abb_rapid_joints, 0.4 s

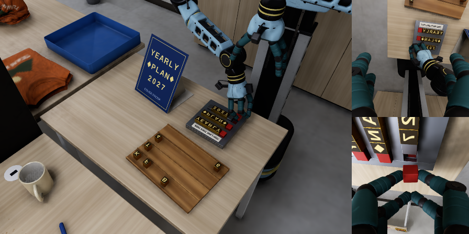R joints 55 27 -89 94 -125 51 76, 446 21 68, 18 41 -90, -98 11 -15, 16, tips 18 -16 131, 19 17 131, -19 7 128, -19 -5 127. L joints 93 16 -78 77 -90 103 -29, 511 39 360, 0 0 -100, 0 -100 0, 112, tips 19 66 131, 19 -66 131, -19 -66 131, -19 66 131. Torso joints 747. Base. Camera 1166 187 836, -56 -36 -75, -53 85 0
T_ROB_R: MoveAbsJ [55.0,27.3,-89.3,93.9,-125.1,51.0,75.8], vmax, fine, tool0;
T_ROB_R: g_MoveTo 16.4;
T_ROB_R: Set_thumb [18.2,-15.9,130.6];
T_ROB_R: Set_index [18.6,16.7,131.1];
T_ROB_R: Set_middle [-18.6,6.8,127.9];
T_ROB_R: Set_ring [-18.6,-5.2,127.4];
T_ROB_L: MoveAbsJ [92.7,15.9,-77.8,77.1,-90.5,103.2,-28.6], vmax, fine, tool0;
T_ROB_L: g_MoveTo 111.7;
T_ROB_L: Set_thumb [18.6,66.1,131.0];
T_ROB_L: Set_index [18.6,-66.1,131.0];
T_ROB_L: Set_middle [-18.6,-66.1,131.0];
T_ROB_L: Set_ring [-18.6,66.2,131.0];
Set_torso [746.5];
Set_base [0.0,0.0,0.0];

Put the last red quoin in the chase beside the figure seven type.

T_ROB_R: MoveAbsJ [55.9,26.9,-90.3,93.3,-125.2,50.1,76.5], vmax, fine, tool0;
T_ROB_R: g_MoveTo 1.5;
T_ROB_R: Set_thumb [18.2,-4.9,126.6];
T_ROB_R: Set_index [18.6,-1.4,124.0];
T_ROB_R: Set_middle [-18.6,-0.3,124.8];
T_ROB_R: Set_ring [-18.6,1.1,124.4];
T_ROB_L: MoveAbsJ [92.7,15.9,-77.8,77.0,-90.5,103.2,-28.7], vmax, fine, tool0;
Set_base [0.0,-0.1,0.0];
